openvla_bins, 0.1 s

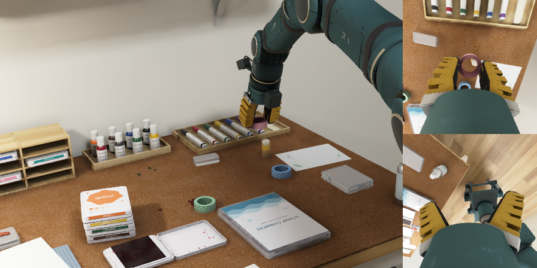R 503 -76 1094, 5 93 37, 95 7 -31, 87. L 134 -37 1444, -7 77 63, 92 -19 34, 37. Camera 613, -5 -93 -37

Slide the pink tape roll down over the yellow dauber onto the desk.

128 128 128 128 128 128 254 131 127 129 128 128 128 89
